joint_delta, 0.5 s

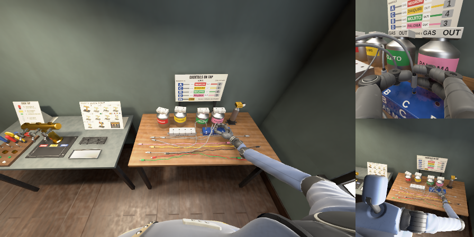R joints 21 48 -54 68 23 25 149, 902 -462 98, 91 42 -4, 42 -91 1, 4, tips 0 -17 158, 15 5 161, -15 15 161. Torso joints 931. Base. Camera 138 -16 971, 72 -5 -70, -8 -100 -1

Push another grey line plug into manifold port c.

R500485503472500518497496t500513493i500489493m500487493 B500500500
